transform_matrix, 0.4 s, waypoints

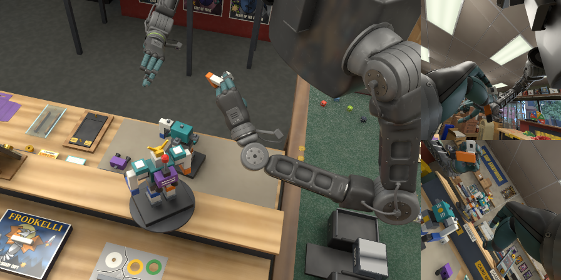R 406 -241 250, 61 47 -64, 9 76 64, 24, tips 15 20 125, 15 73 125, 7 44 74, -10 40 66. L 229 -67 327, -34 -94 -5, -46 21 -86, 6, tips 15 -36 124, 15 -69 125, 6 -45 63, -10 -43 55. Base. Camera 671 593 979, -34 -57 -75, -89 46 6
right matrix: -0.783 0.091 0.615 0.406 0.454 0.759 0.466 -0.241 -0.424 0.644 -0.636 0.250; gripper: 0.024; thumb: 0.015 0.020 0.125; index: 0.015 0.073 0.125; middle: 0.007 0.044 0.074; ring: -0.010 0.040 0.066
left matrix: -0.819 -0.462 -0.340 0.229 0.271 0.212 -0.939 -0.067 0.506 -0.861 -0.048 0.327; gripper: 0.006; thumb: 0.015 -0.036 0.124; index: 0.015 -0.069 0.125; middle: 0.006 -0.045 0.063; ring: -0.010 -0.043 0.055
base: 0.000 0.000 0.000

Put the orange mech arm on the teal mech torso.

right matrix: -0.784 0.091 0.614 0.406 0.453 0.759 0.467 -0.240 -0.423 0.644 -0.637 0.251; thumb: 0.015 0.020 0.124
left matrix: -0.694 -0.441 -0.569 0.225 0.221 0.622 -0.751 -0.053 0.685 -0.647 -0.335 0.291; gripper: 0.000; thumb: 0.017 -0.052 0.119; index: 0.017 -0.053 0.121; middle: 0.006 -0.044 0.063; ring: -0.011 -0.042 0.056
